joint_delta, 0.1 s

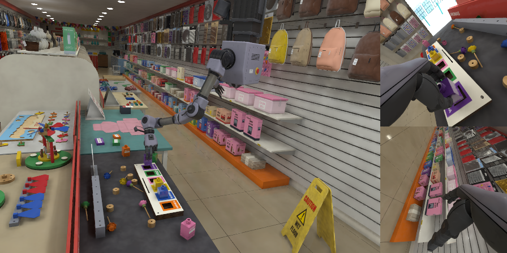R joints 39 38 49 158 69 -154, 542 -698 329, -35 -46 -82, 62 -77 16, 96, tips 15 -12 123, 26 105 124, 5 106 125, -16 106 122, -40 102 103. L joints 3 23 65 0 -98 139, 280 548 102, 0 0 -100, 84 -55 0, 39, tips 15 -19 124, 23 -73 125, 5 -72 125, -12 -43 56, -28 -40 51. Torso joints 696. Base. Camera -777 1559 745, 57 -77 -28, -79 -61 8

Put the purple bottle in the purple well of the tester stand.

R500500499500500500500 L518500459511513521485t502480496i499510498m500510497r500500500l500500500 B500500500
